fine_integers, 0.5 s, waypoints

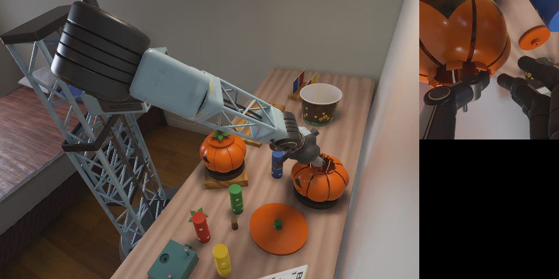R 701 -117 161, 43 48 -77, -50 83 24, 11, tips 0 -11 175, 30 51 178, 0 23 178, -30 50 178. Base. Camera 510 -794 818, -17 75 -64, 99 10 -14
70145,-11670,16059,-5771,24505,5219,1055,0,-1121,17548,3034,5062,17827,0,2264,17763,-3034,5032,17822,0,0,0

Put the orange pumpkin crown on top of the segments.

70010,-9409,22485,-5772,24504,5217,992,0,-1068,17534,3034,5135,17881,0,2254,17788,-3034,5009,17827,-3,0,-1
